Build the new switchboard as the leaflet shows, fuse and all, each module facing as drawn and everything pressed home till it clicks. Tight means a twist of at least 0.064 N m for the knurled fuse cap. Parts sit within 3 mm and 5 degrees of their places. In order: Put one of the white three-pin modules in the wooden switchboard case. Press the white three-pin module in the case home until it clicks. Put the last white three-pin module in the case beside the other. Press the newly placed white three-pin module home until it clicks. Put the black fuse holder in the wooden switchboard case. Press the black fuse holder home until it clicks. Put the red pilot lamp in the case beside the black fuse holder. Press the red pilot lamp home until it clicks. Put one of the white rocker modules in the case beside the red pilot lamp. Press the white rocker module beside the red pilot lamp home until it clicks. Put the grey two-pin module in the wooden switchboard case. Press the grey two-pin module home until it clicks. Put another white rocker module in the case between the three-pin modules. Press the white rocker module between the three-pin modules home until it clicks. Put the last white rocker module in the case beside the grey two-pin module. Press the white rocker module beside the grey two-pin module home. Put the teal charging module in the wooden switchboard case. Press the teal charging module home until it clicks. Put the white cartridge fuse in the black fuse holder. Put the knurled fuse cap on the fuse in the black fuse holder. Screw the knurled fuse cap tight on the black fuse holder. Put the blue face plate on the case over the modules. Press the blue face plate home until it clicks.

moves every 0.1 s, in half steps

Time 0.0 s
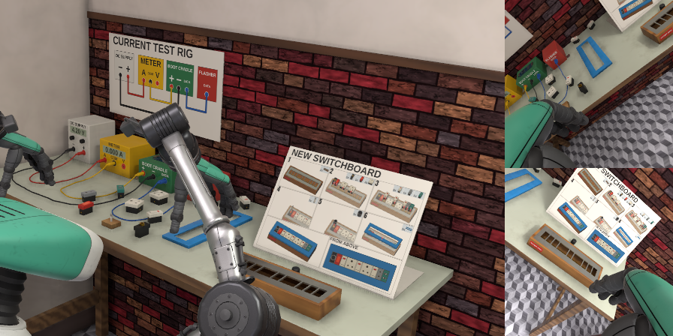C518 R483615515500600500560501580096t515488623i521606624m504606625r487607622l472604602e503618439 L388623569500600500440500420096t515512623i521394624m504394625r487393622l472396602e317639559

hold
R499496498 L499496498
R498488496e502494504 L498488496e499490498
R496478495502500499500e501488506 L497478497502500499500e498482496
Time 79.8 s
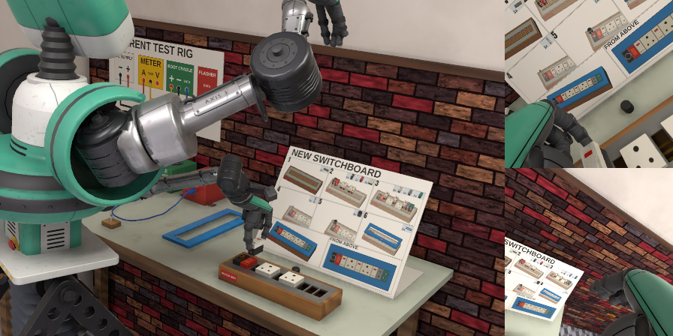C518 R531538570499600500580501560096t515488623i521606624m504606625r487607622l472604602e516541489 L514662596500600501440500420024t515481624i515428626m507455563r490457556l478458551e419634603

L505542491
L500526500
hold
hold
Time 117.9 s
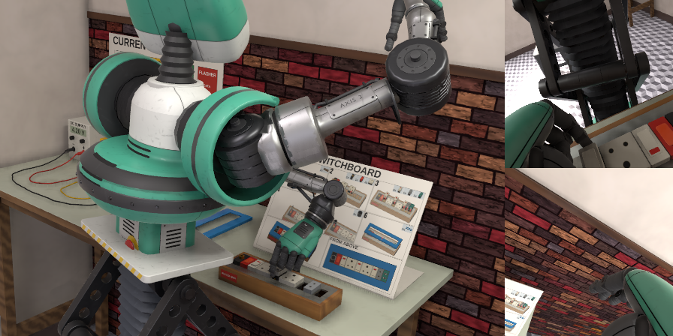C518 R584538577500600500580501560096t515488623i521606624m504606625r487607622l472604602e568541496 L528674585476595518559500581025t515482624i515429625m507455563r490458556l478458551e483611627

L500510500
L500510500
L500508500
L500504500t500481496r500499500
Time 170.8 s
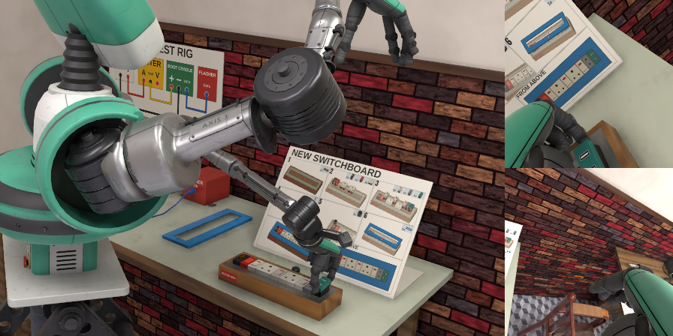C518 R553538519499600500593501537096t515488623i521606624m504606625r487607622l472604602e518541444 L552673568497600501436499423023t515479624i514428626m506455563r490458556l478458551e471601599

L496498495
L496500495
L499504496
L500506497
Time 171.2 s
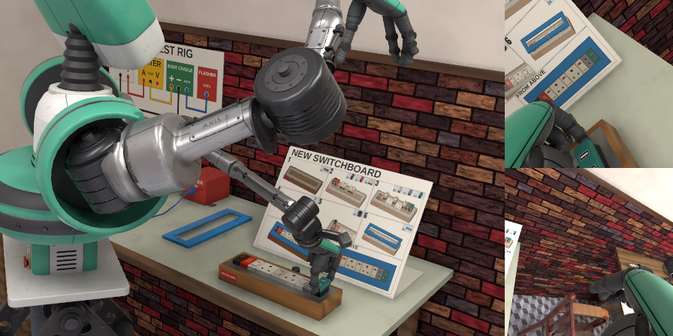C518 R553538519499600500593501537096t515488623i521606624m504606625r487607622l472604602e518541444 L551673568497600501436499423022t515479624i514427626m506455563r490458556l478458551e470601599

L499506498
L499508498
hold
L500510500
L500508500
L498508501500502500500
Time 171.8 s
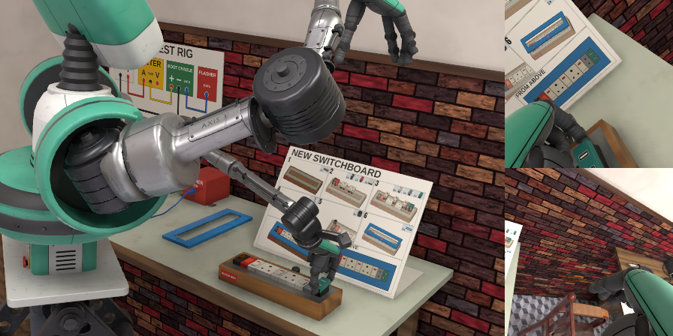C518 R553538519500600500593500537096t515488623i521606624m504606625r487607622l472604602e518541444 L551674568497600501436499424022t515479624i514428626m506455563r490458556l478458551e470602599

L498506501500500500500
L500506500500500500500
L500508500
L498506501500500500500
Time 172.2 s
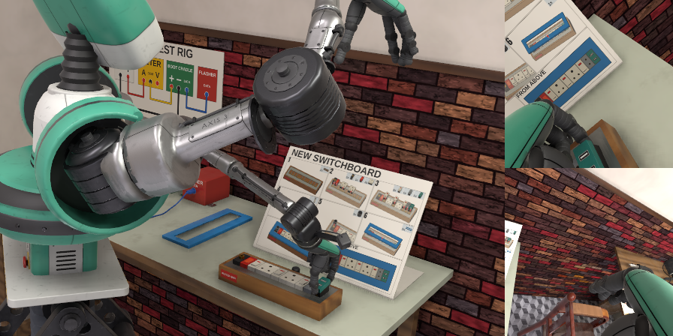C518 R553538519499600500593501537096t515488623i521606624m504606625r487607622l472604602e518541444 L551674568498600502436500424022t515479624i514428626m506455563r490458556l478458551e470602599

L497504503
L497504503
L498504504
L497502505
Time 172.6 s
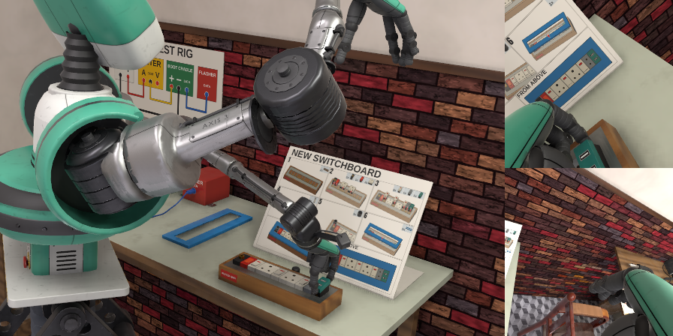C518 R553538519499600500593501537096t515488623i521606624m504606625r487607622l472604602e518541444 L551674568498600502436500423022t515479624i515428626m506455563r490458556l478458551e470602600

L496500508
hold
L499500508
L502500509
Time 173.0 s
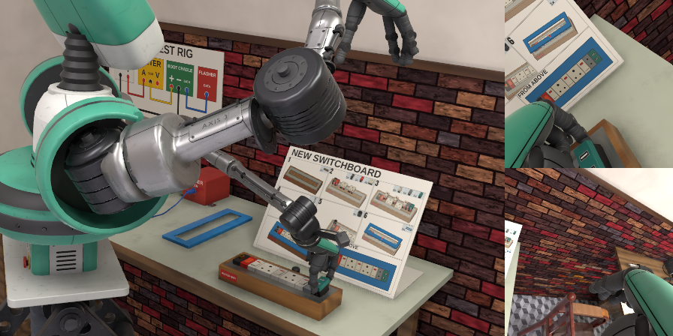C518 R553538519499600500593501537096t515488623i521606624m504606625r487607622l472604602e518541444 L551673569498600501436500424023t515479624i515428626m506455563r490458556l478458551e470602600

L500502506
L498506501
hold
L497506503
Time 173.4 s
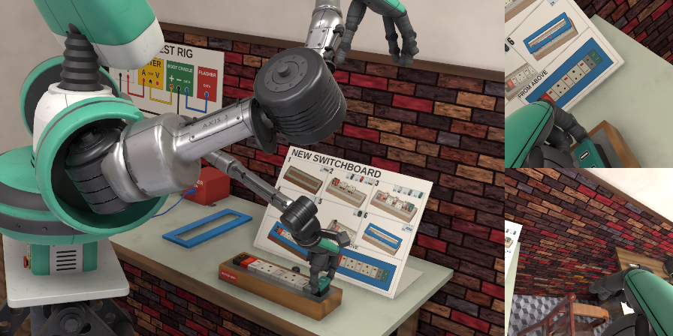C518 R553538519499600500593501537096t515488623i521606624m504606625r487607622l472604602e518541444 L551673569498600501436500424022t515479624i515428626m506455563r490458556l478458551e470602600

L497508503
hold
L498506504
L498504504
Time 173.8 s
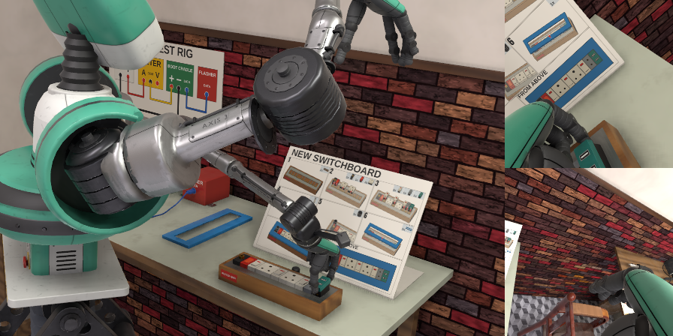C518 R553538519499600500593501537096t515488623i521606624m504606625r487607622l472604602e518541444 L551673569499600502436500424022t515479624i515428626m506455563r490458556l478458551e470602600

hold
L500506503
hold
L498508501
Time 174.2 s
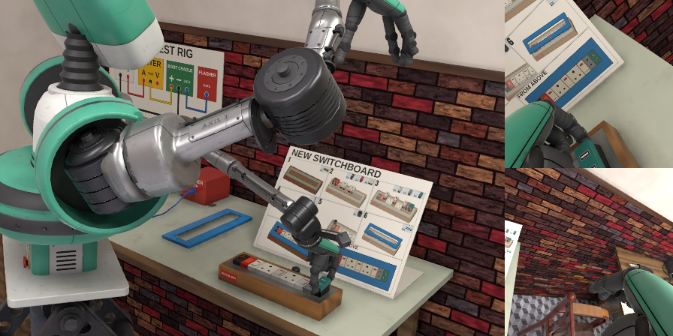C518 R553538519499600500593501537096t515488623i521606624m504606625r487607622l472604602e518541444 L552673569498600501436500423022t515479624i515428626m506455563r490458556l478458551e470602600

L498506504
L502504506
hold
L500502506
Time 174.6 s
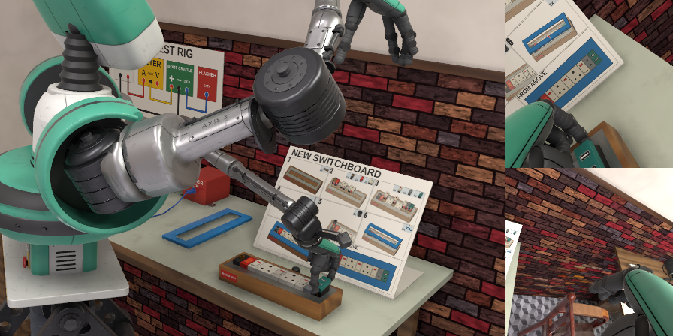C518 R553538519499600500593500537096t515488623i521606624m504606625r487607622l472604602e518541444 L552673569498600502436500423023t515480624i515428626m506455563r490458556l478458551e470602600

L501500504
L503502503
L503504500
L501506502
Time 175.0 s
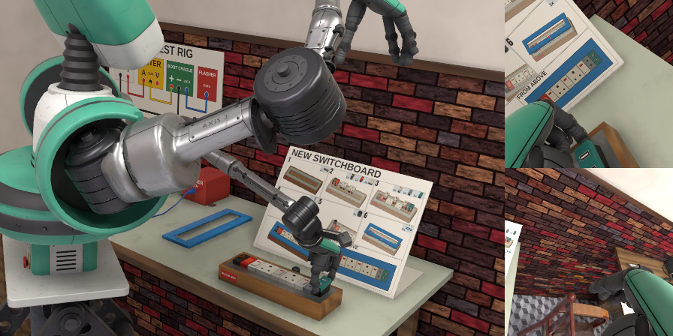C518 R553538519499600500593501537096t515488623i521606624m504606625r487607622l472604602e518541444 L552673569498600502436500423023t515480624i515428626m506455563r490458556l478458551e470602599

hold
L500506500
hold
L504504499
hold
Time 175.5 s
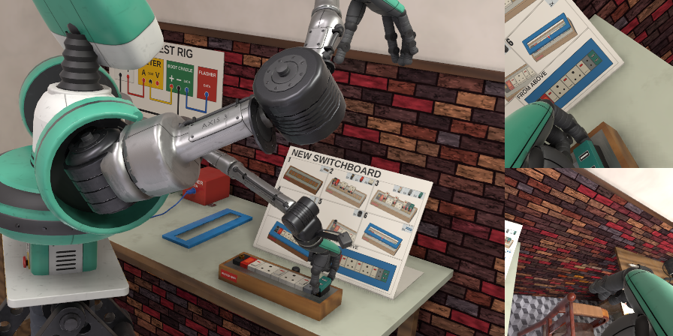C518 R553538519500600500593500537096t515488623i521606624m504606625r487607622l472604602e518541444 L552673569498600502436500423023t515480624i515428626m506455563r490458556l478458551e470602599

L500500497
hold
L503502497
L502504499
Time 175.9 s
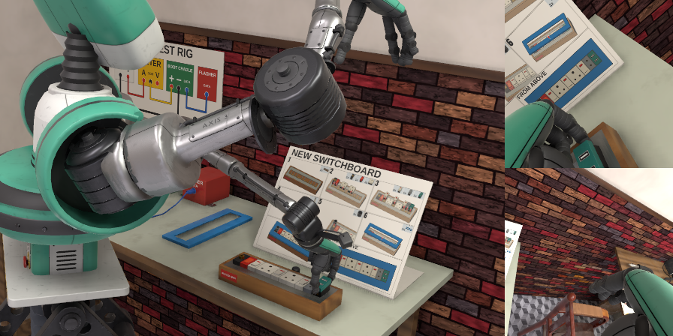C518 R553538519499600500593501537096t515488623i521606624m504606625r487607622l472604602e518541444 L552673569498600502436500423023t514480624i514428626m506455563r490458556l478458551e470602599

L500506500
hold
hold
L499504496
L499502493
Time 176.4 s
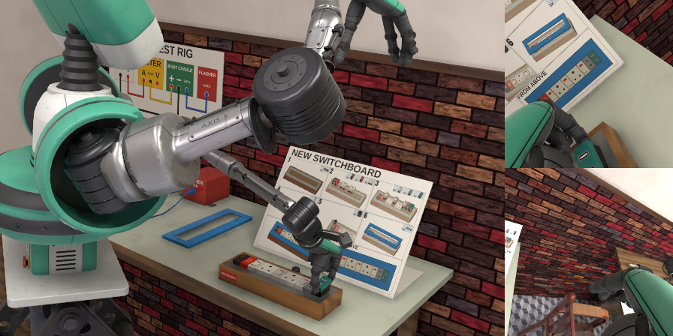C518 R553538519500600500593500537096t515488623i521606624m504606625r487607622l472604602e518541444 L552673569498600502436500423023t514479624i514428626m506455563r490458556l478458551e470602599

L499502493
L496500495
L496500498t501481496i503520494
L499502498
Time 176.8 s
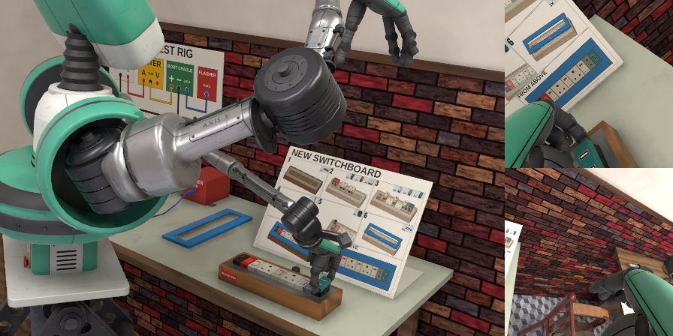C518 R553538519499600500593501537096t515488623i521606624m504606625r487607622l472604602e518541444 L552673568498600502436500423022t514479624i514427626m506455563r490458556l478458551e470602599

L499504498
L499504498
L500506500
L500506500
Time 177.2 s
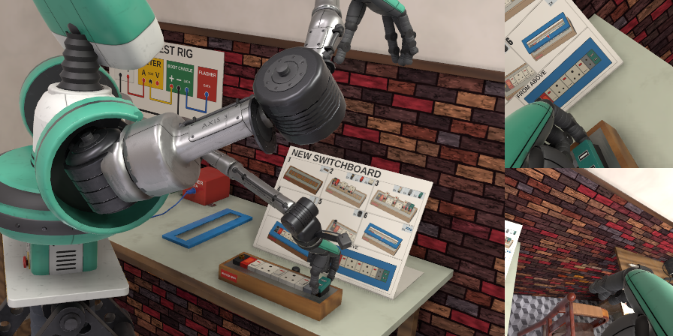C518 R553538519499600500593501537096t515488623i521606624m504606625r487607622l472604602e518541444 L552674568498600502436500423022t514479624i514428625m506455563r490458556l478458551e470602599

L500506500
hold
L498508501
L498506501
L498506501501500502500
hold
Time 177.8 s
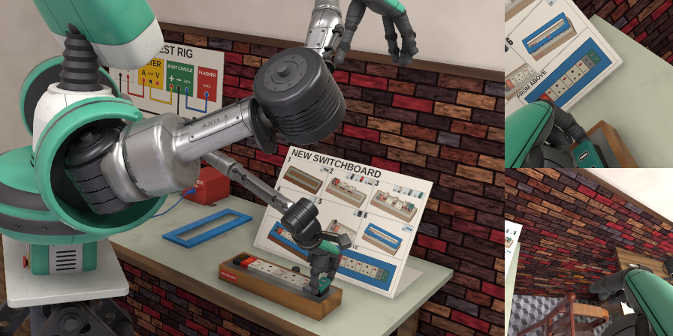C518 R553538519499600500593501537096t515488623i521606624m504606625r487607622l472604602e518541444 L552674568498600502436501423023t515479624i514428625m506455563r490458556l478458551e470602599

L500504500
L500502500500500500500
L500502503
L500502500
L499500498
hold
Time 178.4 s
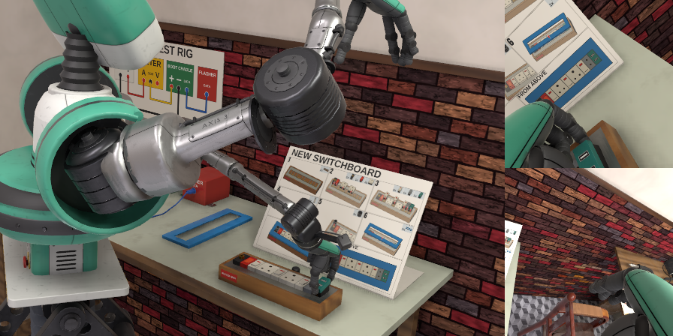C518 R553538519499600500593501537096t515488623i521606624m504606625r487607622l472604602e518541444 L552674568498600503436501423023t514479624i514428625m506455563r490458556l478458551e470602599

L498498501
L497498503
L498500501
L498502501
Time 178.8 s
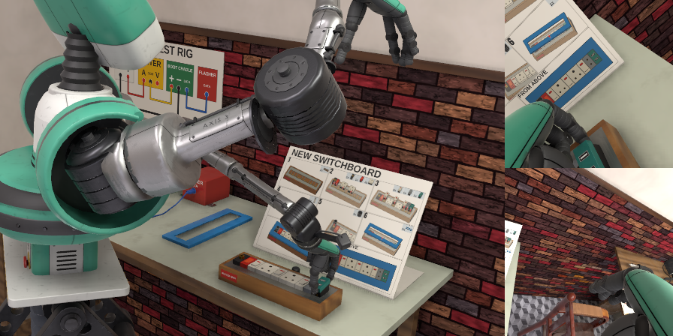C518 R553538519499600500593501537096t515488623i521606624m504606625r487607622l472604602e518541444 L551674568498600502436501423023t515480624i514428625m506455563r490458556l478458551e470602599

L498506501
hold
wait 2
L498504504
L500502506t500481496i503519496
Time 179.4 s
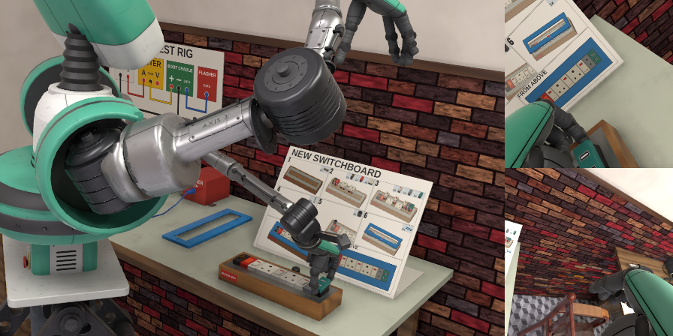C518 R553538519499600500593501537096t515488623i521606624m504606625r487607622l472604602e518541444 L551674568499600503436501423023t515480624i514428625m506455563r490458556l478458551e470603599

hold
L502500506
L504500505
hold
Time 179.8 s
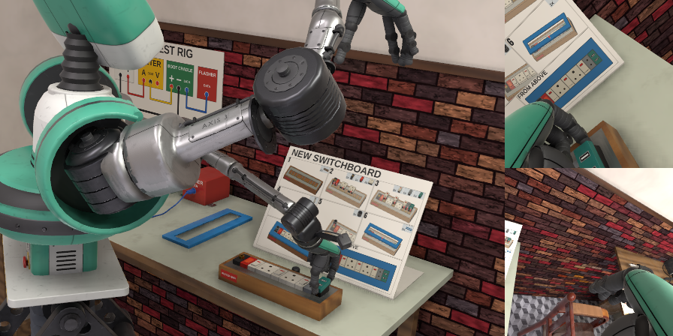C518 R553538519499600500593501537096t515488623i521606624m504606625r487607622l472604602e518541444 L552674568498600502436501423023t515481624i515429625m506455563r490458556l478458551e470602599

L503498500
L503500500
L504502502
L504504502
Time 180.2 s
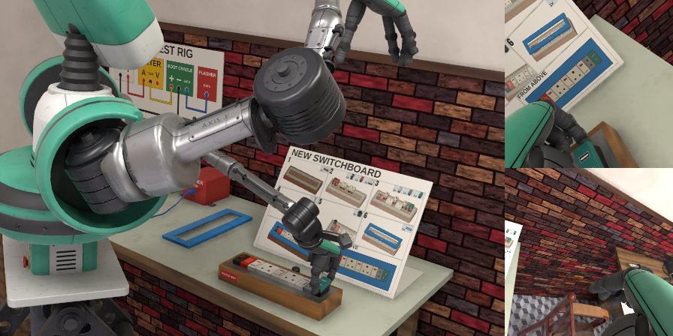C518 R553538519500600500593500537096t515488623i521606624m504606625r487607622l472604602e518541444 L552674568498600502436501423023t514481624i514429625m506455563r490458556l478458551e470602599

L500504500
L500506500
hold
L500508500
hold
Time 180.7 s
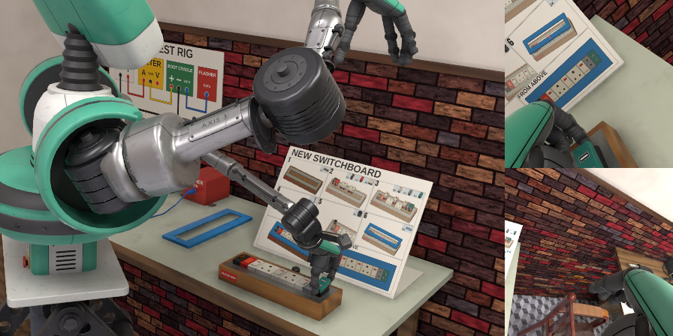C518 R553538519500600500593500537096t515488623i521606624m504606625r487607622l472604602e518541444 L552674568499600503436501423023t514481624i514429625m506455563r490458556l478458551e470603599

L500506500
L500504500
L502502496
hold
L499502496
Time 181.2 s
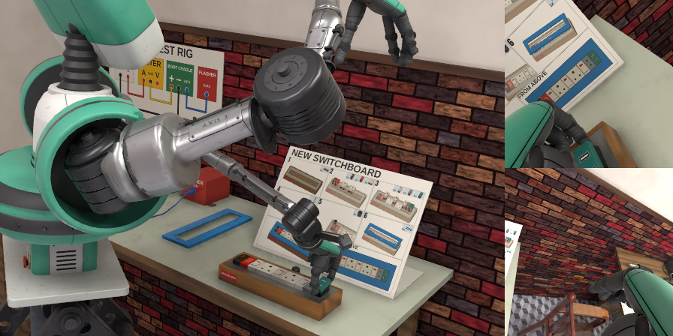C518 R553538519499600500593501537096t515488623i521606624m504606625r487607622l472604602e518541444 L552674568498600503436501423023t514481624i514429625m506455563r490458556l478458551e470603598

L499500496
L499502496t501479495i503518496
L500504497
L499506498
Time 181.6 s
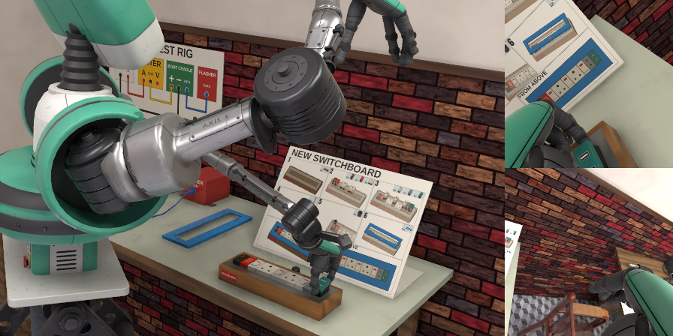C518 R553538519499600500593501537096t515488623i521606624m504606625r487607622l472604602e518541444 L552674568498600503436501423023t514480624i514428625m506455563r490458556l478458551e470603598

hold
hold
L499504496
L496504495
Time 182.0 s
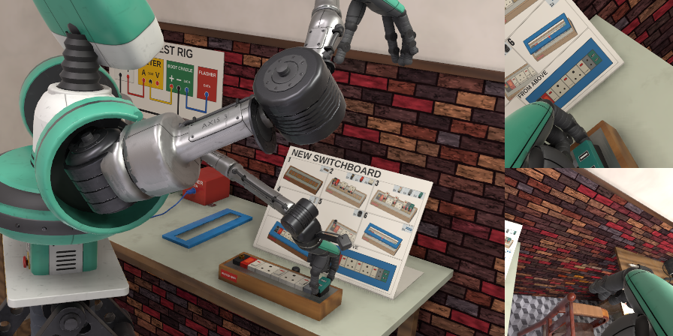C518 R553538519500600500593501537096t515488623i521606624m504606625r487607622l472604602e518541444 L552674568499600503436501423023t514479624i514428625m506455563r490458556l478458551e470603599

hold
L496500498
L493500498
hold
